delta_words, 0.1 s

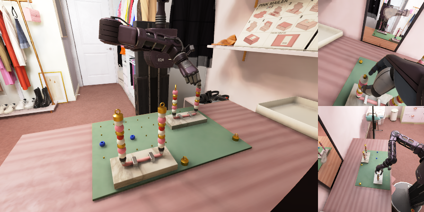R 169 186 652, 41 91 10, 24 0 -97, 18, tips 13 18 105, 13 60 106, 6 37 57, -9 35 51, -18 34 47. Base. Camera 370, 0 41 91, 100 -1 0

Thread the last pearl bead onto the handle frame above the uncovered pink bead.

R left 32 up 16 near 12 tipaway 0 open 3t500498500i500504500m500500503r500499502l500500501 B500500500
